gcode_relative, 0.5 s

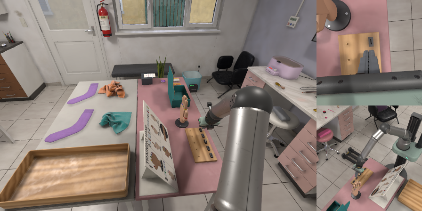R 665 -209 92, 43 1 -90, 0 -100 0, 0. Camera 19 142 793, 78 -7 -62, -9 -100 0

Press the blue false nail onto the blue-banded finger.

G91 G1 X66.0 Y31.4 Z91.3 A0.6 B0.0 C0.0 S0.5
